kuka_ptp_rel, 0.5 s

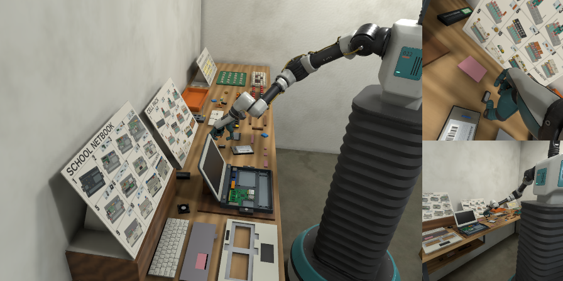R joints -21 56 81 24 -44 66, 307 -640 40, -3 4 -100, 61 -79 -5, 22, tips 17 21 107, 16 73 108, 7 43 74, -10 41 66, -21 39 60. Torso joints 450. Base. Camera 1413 114 810, -70 -52 -50, -61 79 3

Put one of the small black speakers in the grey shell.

PTP_REL {A1 5.88, A2 -7.01, A3 -7.25, A4 -3.02, A5 2.03, A6 -7.07}
GRIP(22.2)
